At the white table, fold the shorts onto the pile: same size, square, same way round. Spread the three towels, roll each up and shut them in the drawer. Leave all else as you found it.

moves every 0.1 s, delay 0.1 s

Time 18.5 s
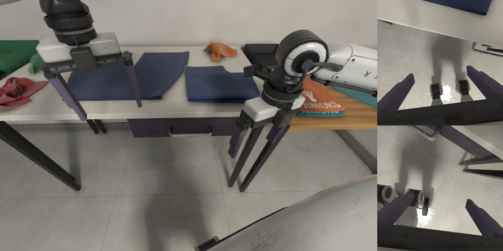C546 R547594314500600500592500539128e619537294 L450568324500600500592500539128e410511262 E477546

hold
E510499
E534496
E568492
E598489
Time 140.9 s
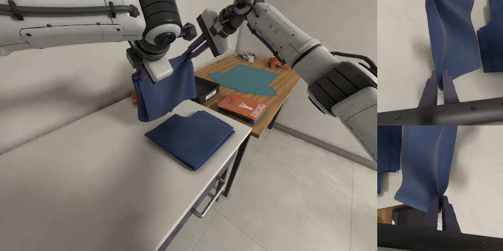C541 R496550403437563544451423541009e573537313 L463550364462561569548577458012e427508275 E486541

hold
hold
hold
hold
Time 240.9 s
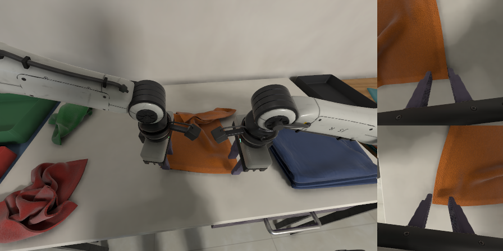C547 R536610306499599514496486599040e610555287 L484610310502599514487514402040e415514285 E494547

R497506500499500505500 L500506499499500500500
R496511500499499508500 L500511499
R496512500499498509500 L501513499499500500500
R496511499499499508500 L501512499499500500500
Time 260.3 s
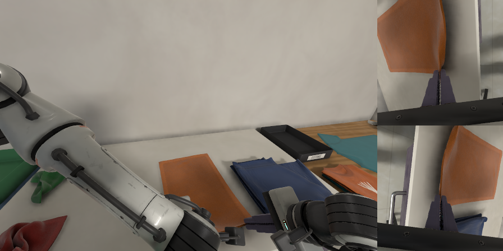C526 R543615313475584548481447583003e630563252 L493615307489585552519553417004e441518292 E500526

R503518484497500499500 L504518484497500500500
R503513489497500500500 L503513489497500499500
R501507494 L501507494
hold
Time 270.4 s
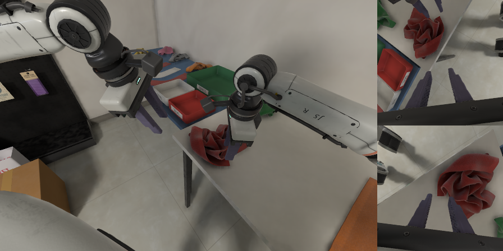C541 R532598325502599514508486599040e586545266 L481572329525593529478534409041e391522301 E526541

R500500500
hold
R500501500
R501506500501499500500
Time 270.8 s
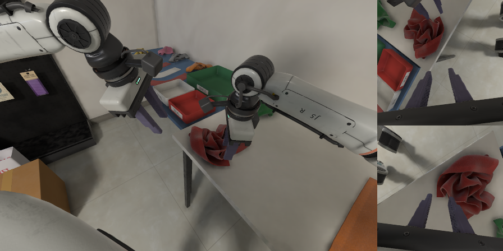C541 R531598326501599514508486599040e585545267 L481572329525593529478534409041e391522301 E526541

R502512500501498500497
R503518500501497500500
R503522501501496501500
R503523501501496501500
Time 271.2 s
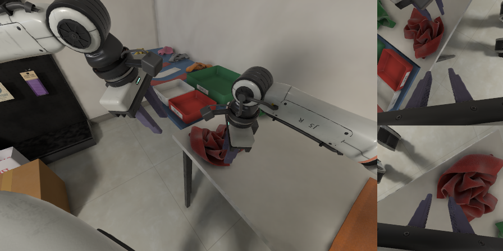C541 R532605326500599515504485599040e587549265 L481572329525593529478534408041e391522301 E526541

R504523500501496500500
R504523500501496500500
R503522500501496500497
R502519500501497500500
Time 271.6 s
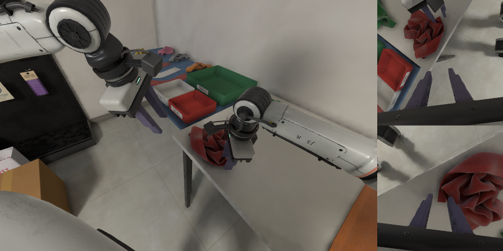C541 R534614326499599516498484599034e589553264 L481572329525593529478534408041e390522301 E526541

R502513501501498500500
R502507500
hold
hold
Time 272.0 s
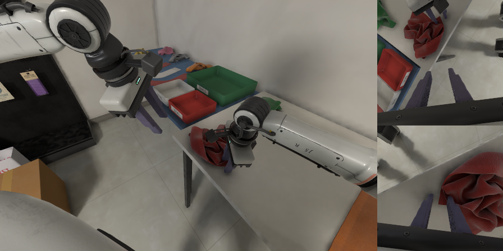C541 R534618326499598518496482598034e590556263 L481572329525593529478534409041e391522301 E526541

hold
R501503500
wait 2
R501502500
hold
R501502500500500500494
R501502501501500500500
R501502502501500500489
R501502504502500500500
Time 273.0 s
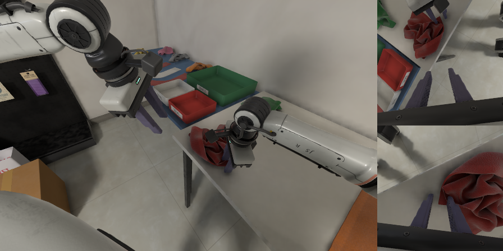C541 R534618326498598518496482598030e590556263 L481572329525593529478534409041e391522301 E526541

R501502505502501500486
R501500503502501500500
R500501503503500500494
R500501504503500500500
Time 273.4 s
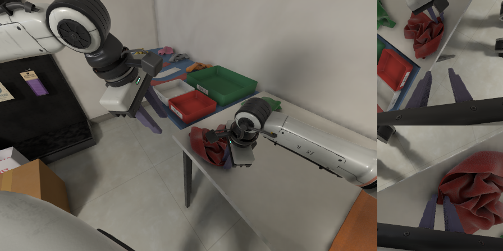C541 R534618328498598522496478598011e590556262 L481572329525593529478534409041e391522301 E526541

R500502504503500500496
R500501503504500500500
R501501502503500500500
R501502502502500500500
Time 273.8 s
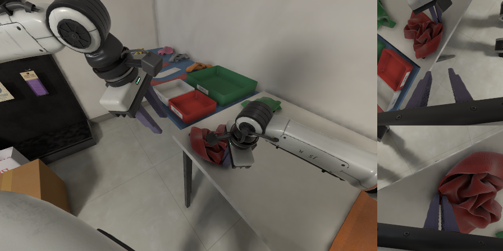C541 R534618329498596527496473596006e592557261 L481572329525593529478534409041e391522301 E526541

hold
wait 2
R500502501
hold
hold
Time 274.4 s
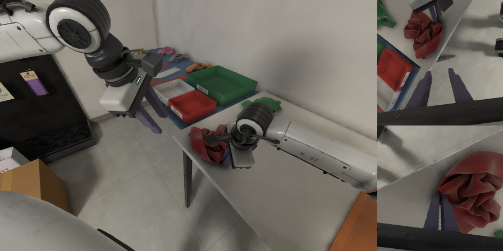C541 R534618329498596528496472596006e592557261 L481572329525593529478534409041e391522301 E526541

R500502500500500499495
hold
R500502500
hold
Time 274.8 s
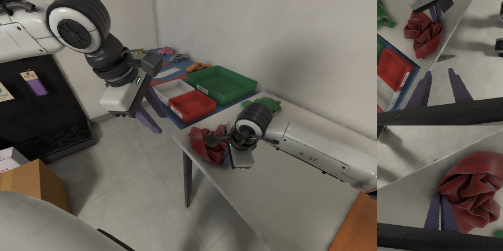C541 R534618330498596529496471596003e592557261 L481572329525593529478534409041e391522301 E526541

hold
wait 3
R502491498500501501500
R504481496501503501500
R506471495502504502500
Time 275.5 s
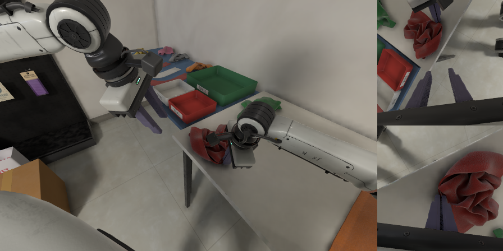C541 R535615329498596529497471596002e593557261 L481572329525593529478534408041e391522301 E526541

R507465493503504503500
R508462493504504503500
R510462493504504502500
R512464493506504501500
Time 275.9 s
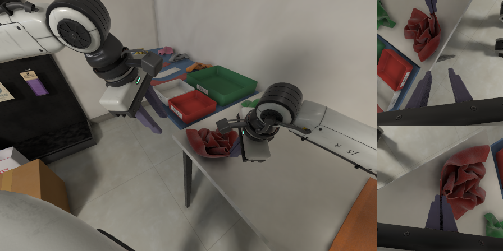C541 R538600326496594535504466594002e598552258 L481572329525593529478534408041e390522301 E526541

R514465493507504501500
R516465493508504501500
R519465493508504502500
R521466494508504502500
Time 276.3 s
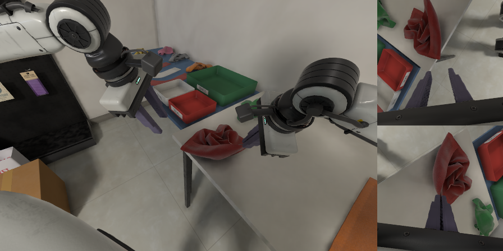C541 R544585323497589545510455589002e605546253 L481572329525593529478534408041e390522301 E526541

R521467494507504501500
R521467494507503501500
R522466495508503501500
R522466495508504501500e514488481
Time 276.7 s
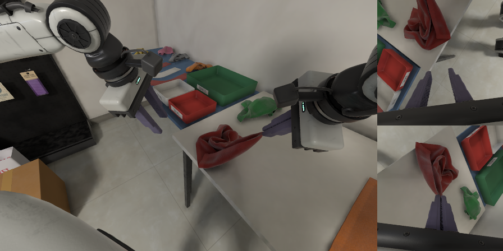C541 R554570320497583555516446582002e613542245 L481572329525593528478534408041e391522301 E526541

R520466496508504501500e513488482
R519466497508504500500e510489485
R519466497507504499500e508488487
R519465497507504499500
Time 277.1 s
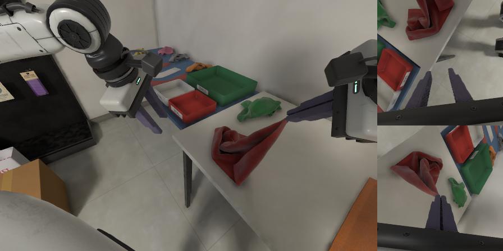C541 R563555319500576565521436574000e618538238 L481572329525593529478534409041e390522301 E526541

R519466497507503499500
R515473499505502499500
hold
R501498500
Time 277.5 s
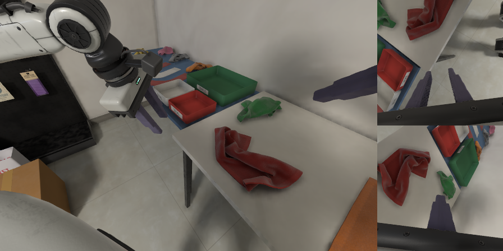C541 R570542318504570571523430568000e621533233 L481572329525593529478534409041e390522301 E526541

hold
R500500500
hold
hold
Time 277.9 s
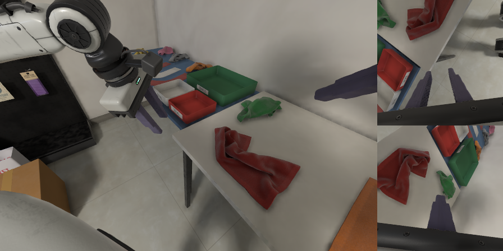C541 R570542318504570571523430568000e621532233 L481572329525593529478534409041e390522301 E526541

E499499
E486491
E459475
E429457
E411447
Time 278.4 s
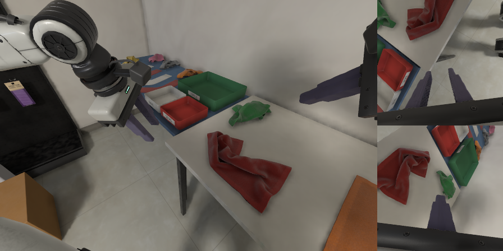C538 R561544323497570571516430570000e620534244 L471573326522593531487534407041e384524290 E520538

E415449
E440464
hold
hold
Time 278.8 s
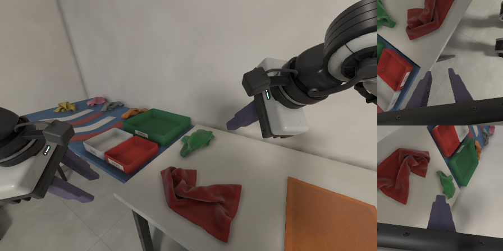C527 R526549337474570566493430571000e607538281 L440578310511593536518534408041e370529247 E501527

hold
hold
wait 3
E498513
E494538
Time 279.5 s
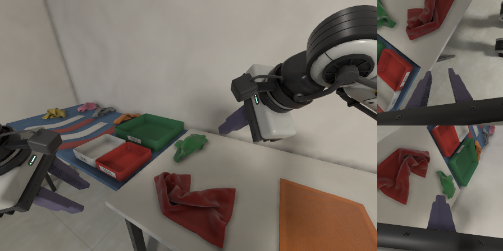C526 R523549337472570566491430571000e606539284 L438578308510593537521534408041e369529244 E500526

E490561
E489567
E491551
hold
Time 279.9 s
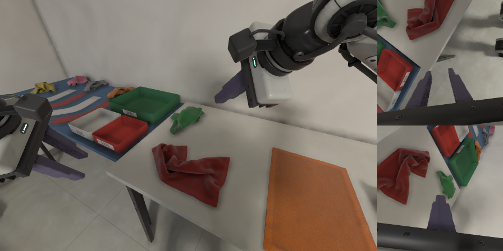C537 R519544339470570565489430571000e604534288 L436574307509593537523534409041e368524241 E498537

hold
hold
hold
hold
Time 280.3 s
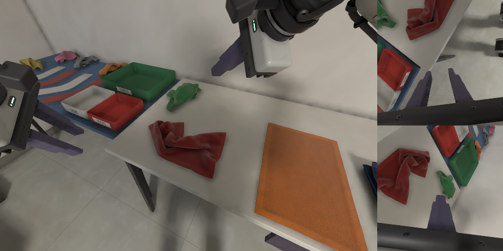C543 R517542340469570564487430570000e603532290 L434571307508593537525534409041e368522239 E497543

hold
R503504504498497499510 L509500500499498500500
R507509508496493498500 L519500500498495500500
R510515512495489497500 L528501501498493500500
R511518514494487496517 L533502502498492499500
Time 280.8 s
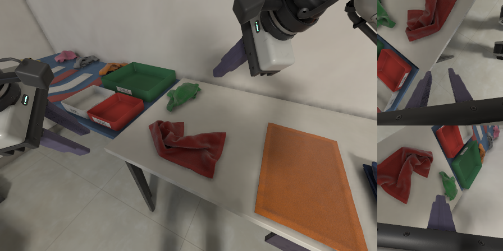C543 R519544342467573559481433572000e604533289 L440571307506593536529532410041e370519244 E497543

R512519514494487495500 L535503502497492499500
R511519513494487495524 L535503502497491499500e528478532
R511521512493487495500 L535503502497491499500e530479529
R510521511493487495507 L535504502497492499500e531483528
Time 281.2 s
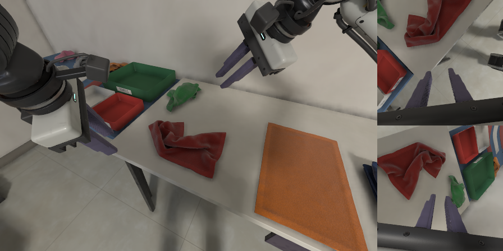C543 R525554349461582542460444572024e606538288 L456572308502595532543528414041e384507261 E497543

R509522509494486495500 L534505502497492499500e532487527
R509522508494486495507 L534506502497491499500e533489526
R509523506494487495500 L534506503497491498500e534491523
R507523505494487495505 L533507503498491498500
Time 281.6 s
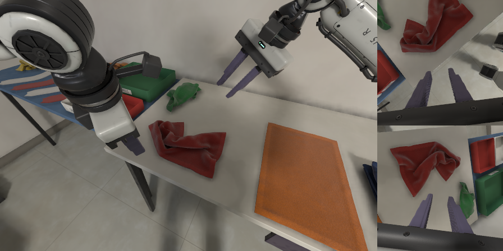C543 R528562352461588528443453568037e604540290 L470575309499596528553524419041e396503270 E497543

R506524503494487495500 L532507503498491499500
R505524501495488495500 L533507504498491499500
R505525499496489495500 L533510504498490499500
R505525499497489494500 L532513504498489498500
